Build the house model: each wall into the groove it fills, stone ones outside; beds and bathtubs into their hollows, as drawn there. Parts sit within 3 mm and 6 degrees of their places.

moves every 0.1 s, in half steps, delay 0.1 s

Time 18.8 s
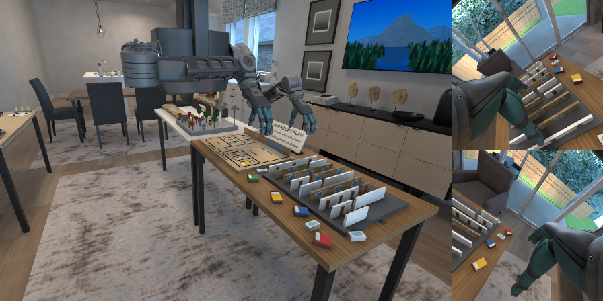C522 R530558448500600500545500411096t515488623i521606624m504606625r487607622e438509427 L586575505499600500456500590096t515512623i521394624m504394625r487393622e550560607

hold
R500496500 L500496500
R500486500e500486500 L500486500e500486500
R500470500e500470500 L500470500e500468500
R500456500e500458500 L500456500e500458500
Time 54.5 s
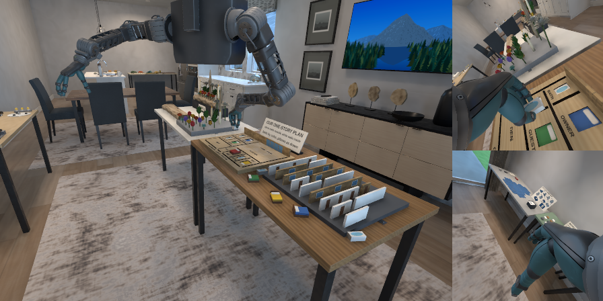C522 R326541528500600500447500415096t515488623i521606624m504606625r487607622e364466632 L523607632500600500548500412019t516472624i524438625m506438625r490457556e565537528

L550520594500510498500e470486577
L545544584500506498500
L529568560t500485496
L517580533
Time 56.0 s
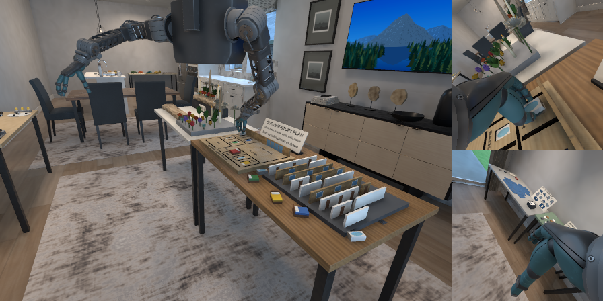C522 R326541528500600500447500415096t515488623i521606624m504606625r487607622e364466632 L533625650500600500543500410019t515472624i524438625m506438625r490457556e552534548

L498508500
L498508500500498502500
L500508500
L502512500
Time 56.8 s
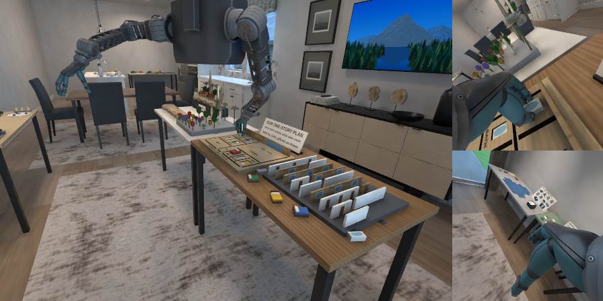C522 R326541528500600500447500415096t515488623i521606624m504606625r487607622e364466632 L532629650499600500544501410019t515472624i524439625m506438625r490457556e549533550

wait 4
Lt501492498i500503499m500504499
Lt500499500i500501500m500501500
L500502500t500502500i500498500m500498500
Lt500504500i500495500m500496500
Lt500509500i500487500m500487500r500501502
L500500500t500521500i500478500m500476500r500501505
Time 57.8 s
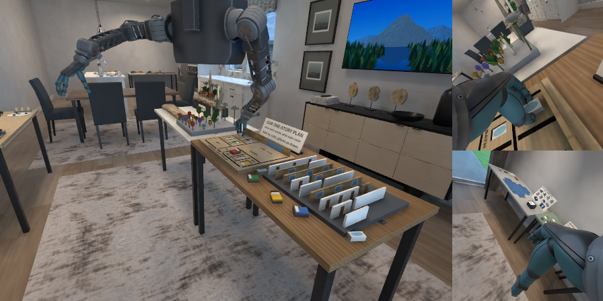C522 R326541528500600500447500415096t515488623i521606624m504606625r487607622e364466632 L532629650499600500544501410026t515476624i524436625m506436625r490457556e548533551

Lt500517500i500479500r500501506
Lt500511500r500501506
Lr500501505
Lt501500500r500501504
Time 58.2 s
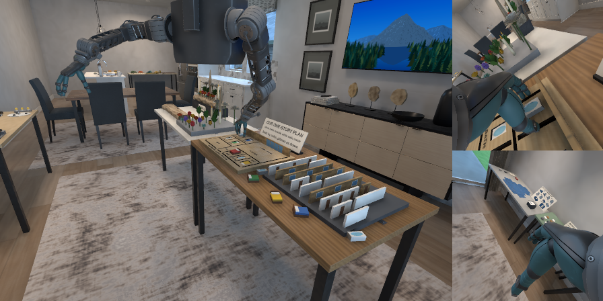C522 R326541528500600500447500415096t515488623i521606624m504606625r487607622e364466632 L532629650499600500544501410065t514494625i524414625m506414625r490459562e548533551

hold
hold
hold
hold
L500488500
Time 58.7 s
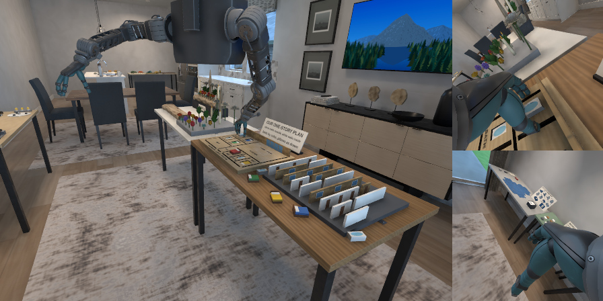C522 R326541528500600500447500415096t515488623i521606624m504606625r487607622e364466632 L532629650499600500544501410066t515494625i524413625m506413625r490460566e548533551

L500470498
L501444494
L499420484498500500500e554504455
L499416462498498500500
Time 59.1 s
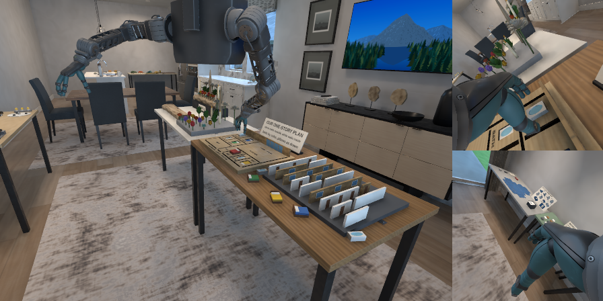C522 R326541528500600500447500415096t515488623i521606624m504606625r487607622e364466632 L532620650499600500544501410066t515494625i524412625m506413625r490460566e554533547

L500432430500494500500
L500460404500482500500
L501484390498466500500
L501498388498452500500e562478425
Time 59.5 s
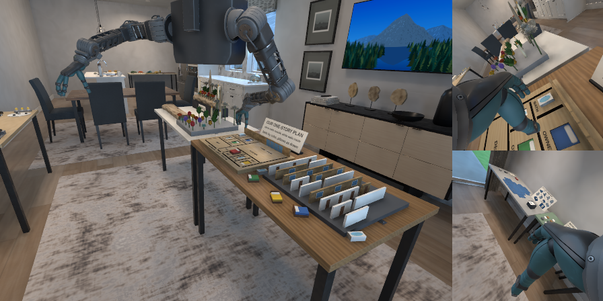C522 R326541528500600500447500415096t515488623i521606624m504606625r487607622e364466632 L533607635500600500552501415066t515494625i524412625m506413625r490460566e568534532

L501504392498444502500e555474435
L499504394498440502500e548470446
L501502398498438502500e542470452
L501502398498436502500
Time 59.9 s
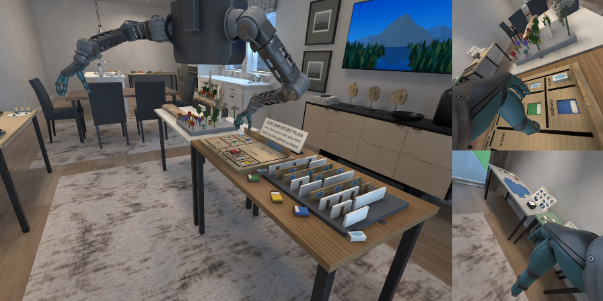C522 R326541528500600500447500415096t515488623i521606624m504606625r487607622e364466632 L533607610500600500585500447066t515494625i524412625m506413625r490460566e582527515

L502504400498436502500
L502502400500438500500
L502502400500438500500
L501502398498438502500
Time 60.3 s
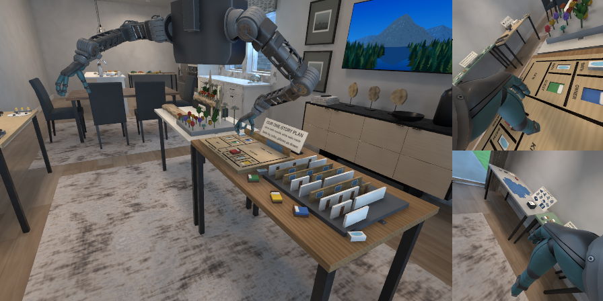C522 R326541528500600500447500415096t515488623i521606624m504606625r487607622e364466632 L534607588501600500599499489066t515494625i524412625m506413625r490460566e588521507

L502500400498438502500
L504500401500438502500
L504502399500438502500
L502502400498438500500
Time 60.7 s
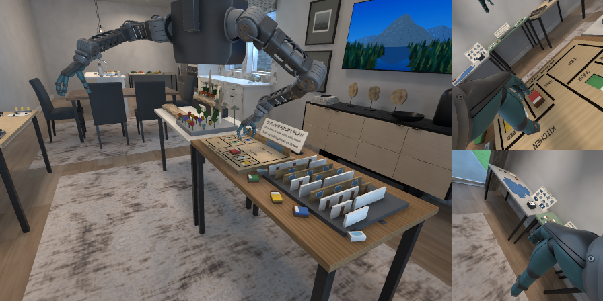C522 R326541528500600500447500415096t515488623i521606624m504606625r487607622e364466632 L534607567500600500594500534066t515494625i524412625m506413625r490460566e592516502

L502500400498440500500
L502500402500440500500e506486475
L504500399500438500500
L502500400498438500500
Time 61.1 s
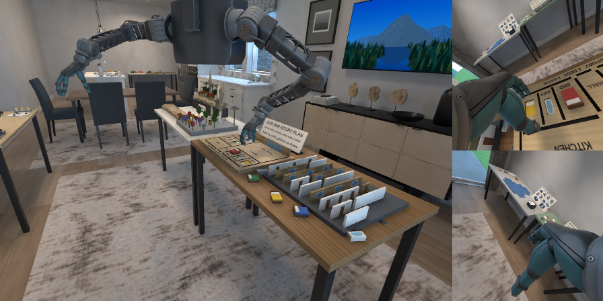C522 R326541528500600500447500415096t515488623i521606624m504606625r487607622e364466632 L535607546500600501569499572066t515494625i524412625m506413625r490460566e594512496

L502500402498440500500
L502500402500440500500
L502500400500440500500
L501500398498442500500
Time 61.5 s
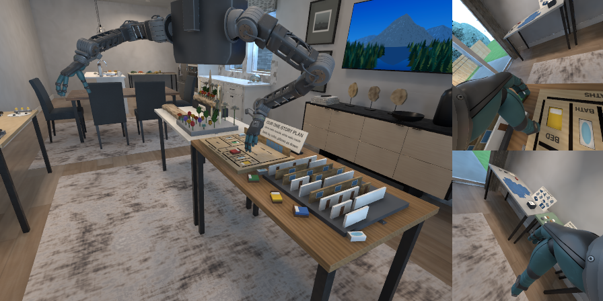C522 R326541528500600500447500415096t515488623i521606624m504606625r487607622e364466632 L536607524500600501531499595066t515494625i524412625m506413625r490460566e595509492

L501500394498448500500
L501508394500458500500
L501524396500472500500
L501548416500486500500e488506473
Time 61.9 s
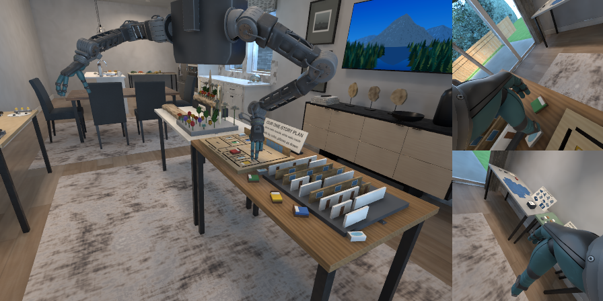C522 R326541528500600500447500415096t515488623i521606624m504606625r487607622e364466632 L536609505500600501502499600066t515494625i524412625m506413625r490460566e595507487

L500572448e481528494
L500570476
L499548494
L502524498
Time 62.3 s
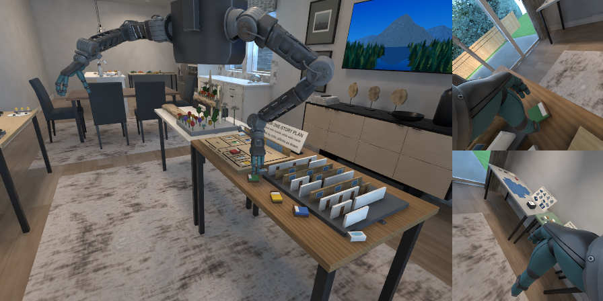C522 R326541528500600500447500415096t515488623i521606624m504606625r487607622e364466632 L536623494500600501498499600066t515494625i524412625m506413625r490460566e591511485

hold
hold
hold
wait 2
L502520502498500498500t500496500i500505500m500505500
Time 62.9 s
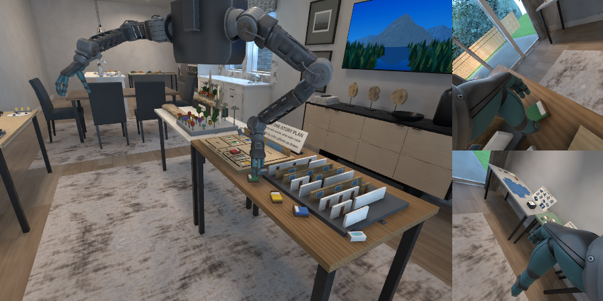C522 R326541528500600500447500415096t515488623i521606624m504606625r487607622e364466632 L536624494500600500498500600066t515494625i524412625m506413625r490460566e591512486

L504540502
L502544502t500496500i500505500m500505500
L502534500t500496500i500505500m500505500
L500518500t500496500i500505500m500505500
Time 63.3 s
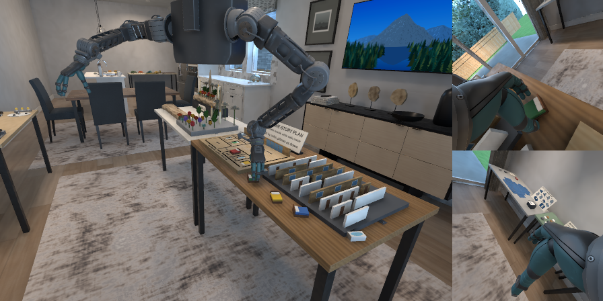C522 R326541528500600500447500415096t515488623i521606624m504606625r487607622e364466632 L537630495501600499498501600058t515490625i524417625m506417625r490460566e589516488

Lt499496500i500505500m500505500
Lt499496500i500505500m500505500
Lt500496500i500505500m500505500
Lt500496500i500505500m500505500
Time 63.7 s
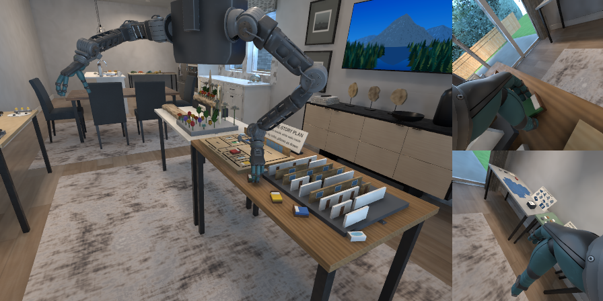C522 R326541528500600500447500415096t515488623i521606624m504606625r487607622e364466632 L537632495501600499498501600046t515485625i524424625m506424625r490460566e588517489

Lt500496500i500505500m500505500
Lt500495500i500505500m500505500
Lt500495500i500505500m500505500
Lt500498500i500501500m500501500
